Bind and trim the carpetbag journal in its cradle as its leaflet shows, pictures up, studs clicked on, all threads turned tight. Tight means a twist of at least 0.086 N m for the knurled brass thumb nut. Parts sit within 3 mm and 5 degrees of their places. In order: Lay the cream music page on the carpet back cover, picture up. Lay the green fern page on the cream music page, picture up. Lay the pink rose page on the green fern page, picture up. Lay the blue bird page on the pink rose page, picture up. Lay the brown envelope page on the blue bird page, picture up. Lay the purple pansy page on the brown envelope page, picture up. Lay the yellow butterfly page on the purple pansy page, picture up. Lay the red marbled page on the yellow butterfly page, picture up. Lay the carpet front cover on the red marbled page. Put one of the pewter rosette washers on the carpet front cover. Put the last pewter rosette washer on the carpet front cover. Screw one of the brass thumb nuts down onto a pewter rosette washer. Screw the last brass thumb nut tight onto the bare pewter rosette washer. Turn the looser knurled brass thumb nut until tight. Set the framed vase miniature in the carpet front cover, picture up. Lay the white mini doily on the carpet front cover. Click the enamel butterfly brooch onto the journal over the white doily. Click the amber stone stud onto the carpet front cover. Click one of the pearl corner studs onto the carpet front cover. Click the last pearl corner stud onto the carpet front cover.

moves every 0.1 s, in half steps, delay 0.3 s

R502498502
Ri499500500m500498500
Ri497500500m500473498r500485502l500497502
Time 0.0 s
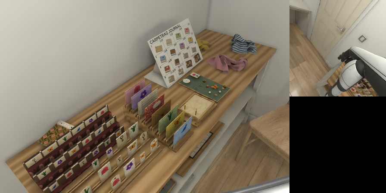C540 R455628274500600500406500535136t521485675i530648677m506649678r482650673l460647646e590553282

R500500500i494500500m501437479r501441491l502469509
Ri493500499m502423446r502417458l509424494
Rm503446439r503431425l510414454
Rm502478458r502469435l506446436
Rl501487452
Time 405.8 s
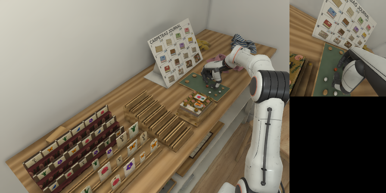C540 R589700511500600500458500591009t525545654i525588656m509562606r486557594l470556585e592606385

R498506498
R498502498
hold
hold
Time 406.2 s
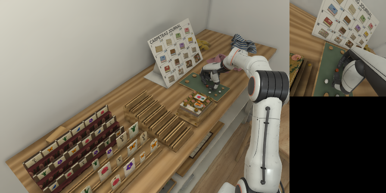C540 R588704512500600500458500591009t525545654i525588656m509562606r486557594l470556585e591608387

hold
Rt500506500i500496500
hold
R500498498i500495500
Ri500495500
Rt499502500i500495500
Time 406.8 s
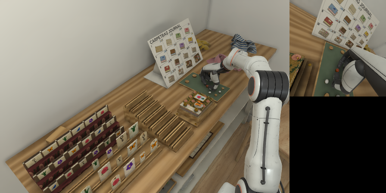C540 R588704513500600500458500591007t525546654i525588656m509562606r486557594l470556585e591608387

Rt500502500i501495500
Rt500499500i500498499
Rt501504498i501495497m500500497r500501497l500500498
Rt501508496i501492495m500499495r500500496l501500496
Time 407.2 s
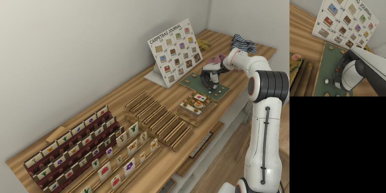C540 R588704513500600500458500591000t525551654i525582657m509561605r486557594l470556585e591608387

Rt502510495i502491495r500500496l501501496
R500496498t502511495i502490495m500500495r500500496l501501496
R500490498t501511495m500500495r500500496l501501496
R500484498r500501496
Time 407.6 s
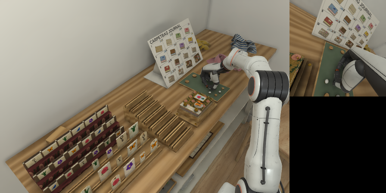C540 R588704513500600500458500591000t524551654i526580656m509561603r486557591l470556583e591608387

R500478498m500500496r500501496l500501497
R500476498m500500496r500501496l500501497
R498480498
R498488498t502511495m500501496r499501497l500501497
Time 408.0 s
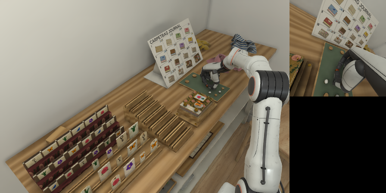C540 R588703513500600500458500591000t525551654i526580656m509561597r486557586l470557578e591607387

hold
Rm500502498r499502498l500501498
hold
Rm500502499r500502499
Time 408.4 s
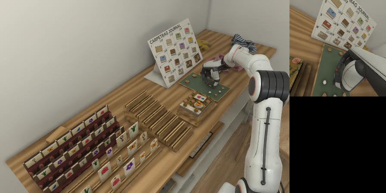C540 R588699513500600500458500591000t524551654i526580656m509561592r486558582l470558574e591607386

R499496494
R495492489500502498500
R486482479498506498500
R473472467498510498500
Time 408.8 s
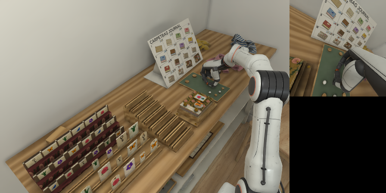C540 R588699513500600500458500591000t525551654i526581656m509564589r486560580l469559572e591607386

R462460452498516498500
R456452437498520496500
R451448429498520496500
R447450425500520498500
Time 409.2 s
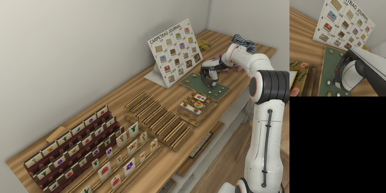C540 R584695507501600499464501593000t525551654i526581656m509564589r486561580l469559572e589603381

R445460420500520500500
R446472418500520500500
R445488420500518500500
R447502423498514500500
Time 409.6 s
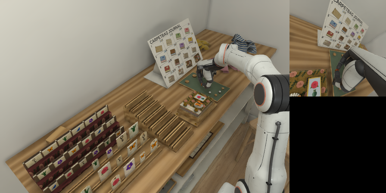C540 R573685492502600500479501598000t525551654i526581656m509564589r486561580l469559572e584594363

R454512431498512502500
R463518442498510502500
R474516457498506502500
R482512474
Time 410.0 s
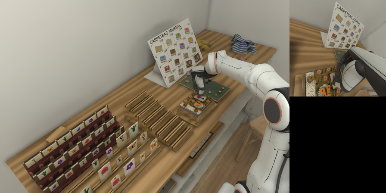C540 R562683475501600501492499600000t525551654i526581656m509564589r486561580l469559572e582590345

R491506487498502500500
R497502494
hold
hold
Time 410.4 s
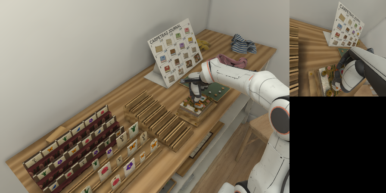C540 R556686468500600501497499600000t525551654i526581656m509564589r486561580l469559572e583589338

hold
hold
R500500500
hold
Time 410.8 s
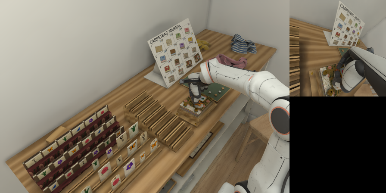C540 R556686467500600500497500600000t525551654i526581656m509564589r486561580l469559572e583589338

R500500500
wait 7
R496500500
R492504501
R490506501
R488508501
R492508501
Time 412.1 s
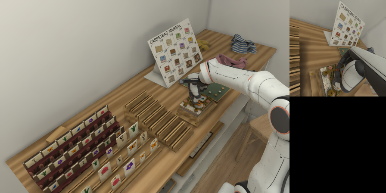C540 R555687467500600500497500600000t525551654i526581656m509564589r486561580l469559572e583589338

R496506500
hold
R500502498
R500502500
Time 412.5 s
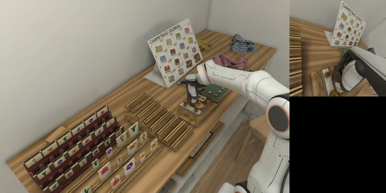C540 R553689468501600500497500600000t525551654i526581656m509564589r486561580l469559572e582590340

hold
hold
R500500500
R500500498
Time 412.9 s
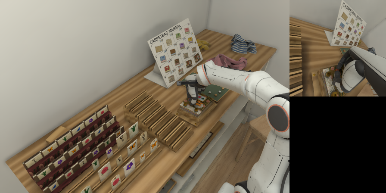C540 R553689468500600500497500600000t525551654i526581656m509564589r486561580l469559572e582590340

hold
R500500498
hold
hold
R500500500
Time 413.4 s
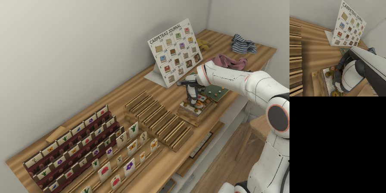C540 R553689468500600500497500600000t525551654i526581656m509564589r486561580l469559572e582590340

R500502500
hold
hold
hold
R500502498t503515493i502487494
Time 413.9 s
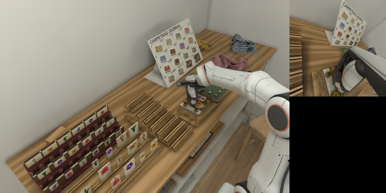C540 R553690468500600500497500600000t525552654i526581656m509564589r486561580l469559572e582590341

R500504498t503515492i502487493
R500510498t503516492i503486493
R500516498
R500522498
R500526498
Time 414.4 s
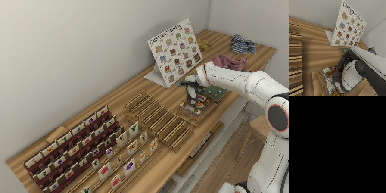C540 R553690468500600501497499600000t526552654i526581656m509564589r486561580l469559572e582590341

R500526498
Rt501515493i502485492
R498522498
R498522498496500500500
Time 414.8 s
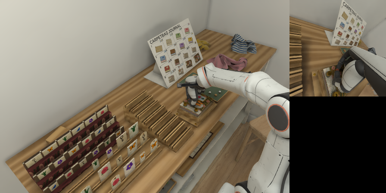C540 R553691468500600501497499600000t526551654i527580656m509564589r486561580l469559572e582589341

hold
hold
R498510496
R498498496
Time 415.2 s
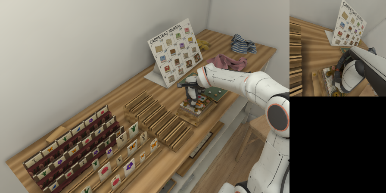C540 R553692468499600501497499600000t525550653i528580655m509564589r486561580l469559572e582590341

R498494498
R498492498
R498492498
hold
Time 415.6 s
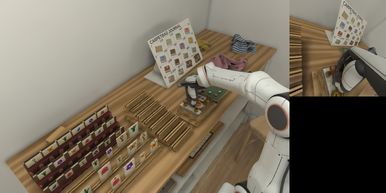C540 R553691468500600500497500600000t525551654i528580656m509564589r486561580l469559572e582590341

R500494500
hold
hold
hold
Rt501508497i500492496
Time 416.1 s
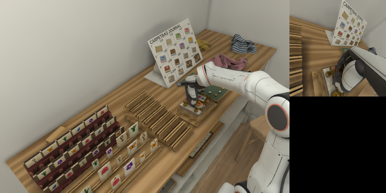C540 R553691468500600500497500600000t525552654i528580657m509564589r486561580l469559572e582590341

Rt500501500i500499500
Rt500499500i500501500
Rt500498500i500502500
R500502498t500497500i500503500
R500502498t500497500i500503500
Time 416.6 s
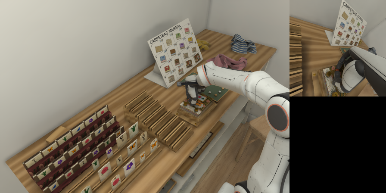C540 R553690468500600500497500600000t525551655i528580657m509564589r486561580l469559572e582590341

Rt500496500i499506500m500498506r500499502l501498504
Ri498505500m500499508r500497509l500498504
Rm500500508r500499507l501498508
Rm500500509r500499504l501499506
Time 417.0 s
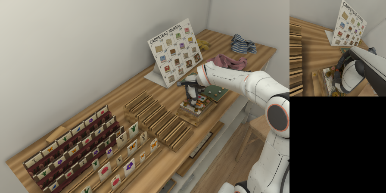C540 R553690468500600500497500600004t525548655i528583657m509564589r486561580l469559572e582590341

Ri499500500m500499507r500500503l500500504
R500500500m500499506l500500502
R500502500r500500503l501499503
Rr500500503l501499503
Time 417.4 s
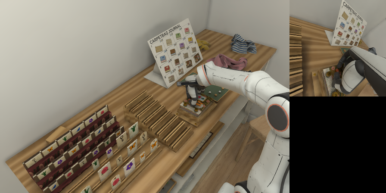C540 R553690468500600500497500600009t524545655i526588657m509563599r486559587l469556580e582590341

R500492498r500500503
R500480498r500499502
R500472498r500499502
R500476498
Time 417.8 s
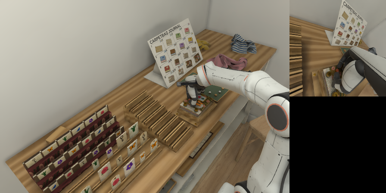C540 R553691468500600500497500600009t524545655i525588657m509562605r486558591l470556584e582590341

R500484500
R500492500
hold
hold
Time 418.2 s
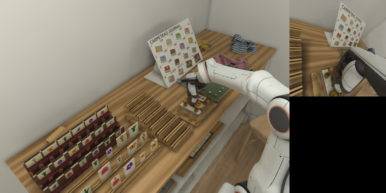C540 R553686468500600500497500600009t524545655i525588657m509562605r486557594l470555584e582589339

R508496505500502500500
R517492512502504500500t500503499i500497499m500500499r500500499l500500499
R530490523502508500500t500502500i500498500m500500501r499500500l501500500
R543490534502512500500t500502499i500497499m500500499r500500499
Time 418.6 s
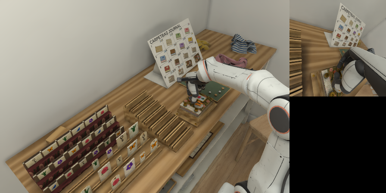C540 R553685468500600500497500600009t525545655i525588657m509562605r486557594l470555584e582589339

R560490548504518498500t500500501i499500500m500500501r500500501l500500501
R573490557504522498500i500500499
R580502562504524498500t500499500i500501500
R584514562504524498500
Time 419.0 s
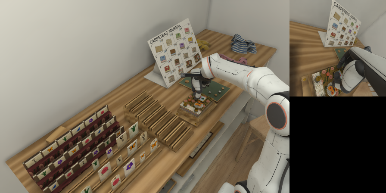C540 R561683474500600501504499600005t525547654i525586657m509562604r486557593l470555584e582590342

R577530554502524498500
R562542540500520498500
R544546524498516498500
R529544511498514500500
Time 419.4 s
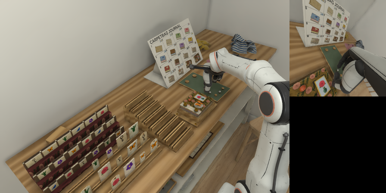C540 R579685488500600502522498598006t525547654i525587656m509562605r486557594l469555585e582591352

R514536501500510500500
R503526494
R497510494500502498500
hold
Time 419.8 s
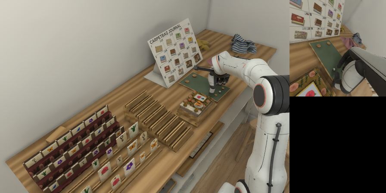C540 R587695492499600500533500594007t525547654i525587657m509562605r486557594l469555585e583594362

hold
hold
hold
hold
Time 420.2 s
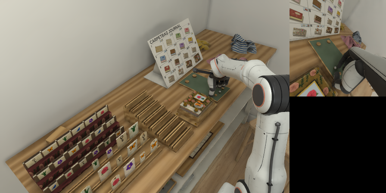C540 R587697492500600500535500594007t525547654i525587657m509562605r486557594l469555585e583594363

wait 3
R501504506
R503510514
R504518520
R504520520
R503518514
R501516506
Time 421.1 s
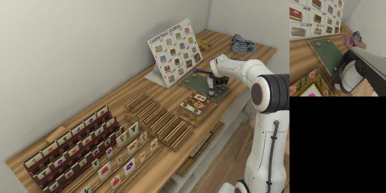C540 R588699494500600500535500594007t525547654i525587657m509562605r486557594l469555585e583595365

R500512500
R500508498
hold
hold
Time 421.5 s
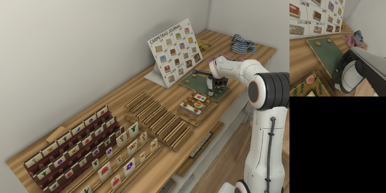C540 R588703497500600499535501594007t525547654i525587657m509562605r486557594l469555585e583597370

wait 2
Rt500503500i500497500
Rt500505500i501495500
hold
Rt500503500i501495500
Rt500502500i500495500
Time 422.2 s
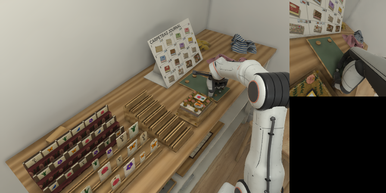C540 R588704497500600500535500594006t525547654i525587657m509562605r486557594l469555585e583597370

Rt500502500i500495500
Rt500498500i500499500
Rt500502498i500496497m500500498r500500498l501500498
Rt501507496i502493495m500499495r500500496l501501496
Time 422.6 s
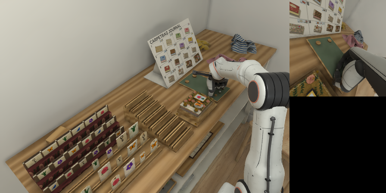C540 R588704497500600500535500594000t525552654i526581657m509562605r486557594l469555585e583597370

Rt501511495i502491494r500500496
Ri501492496m500500495r500500496l501501496
R500494498t501510496i501491496m500500495r500500496l501501496
R500488498r500500496
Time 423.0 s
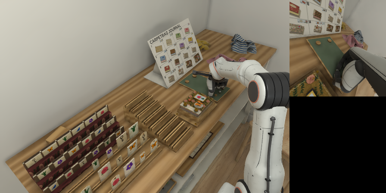C540 R588704497500600500535500594000t525552654i526578656m509561603r486557592l470556583e583597370

R498482498t501511495i502490495m500500496r500501496l500501497
R498478498m500500496r500501496l500501497
R500480500
R500484500m500501496r499501496l500501497
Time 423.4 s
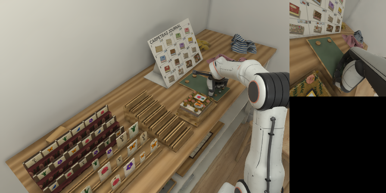C540 R588703497500600500535500594000t525552654i526578656m509561597r486557587l470557578e583597369

R500492498
R500496498
Rm500502498r500502498l500501499
hold
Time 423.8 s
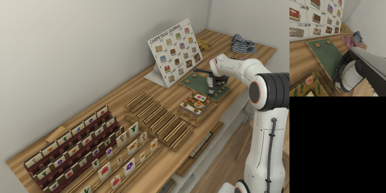C540 R588699497500600500535500594000t524553654i526578656m509561592r486558583l470558575e583596368

hold
R498492498500502500500
R494482495500506500500
R487466493502512502500
R477456486502516502500
R462450476500524500500
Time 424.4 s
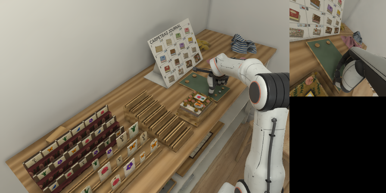C540 R588699497500600500535500594000t524553654i526578656m509564589r486560580l469560573e583596368

R449452469500528500500
R441462462500528500500
R440476458498528498500
R448492461496522498500
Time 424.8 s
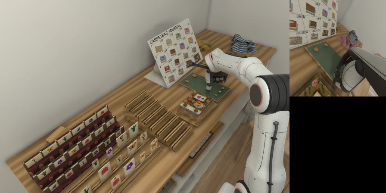C540 R583690494499600501547500588000t524553654i526578656m509564589r486560580l469560573e581594363

R457502468496516500500
R472508477496510500500
R483508486496506500500
R493506493
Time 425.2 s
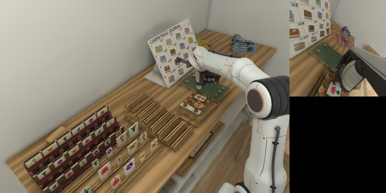C540 R571685486500600502564499577000t524553654i526578656m509564589r486560580l469560573e577593359

hold
hold
hold
hold
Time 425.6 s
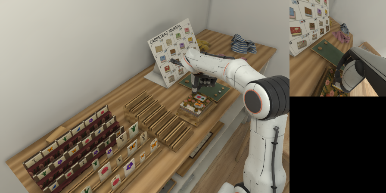C540 R566686483500600501568500573000t524553654i526578656m509564589r486560580l469560573e576593359

R500498498
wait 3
R498500502
R496504504
R495508508
R495510508
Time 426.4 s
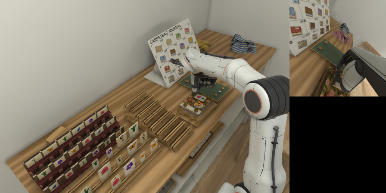C540 R566686483500600500568500573000t524553654i526578656m509564589r486560580l469560573e576593359

R495508506
R498504502
hold
R500502498
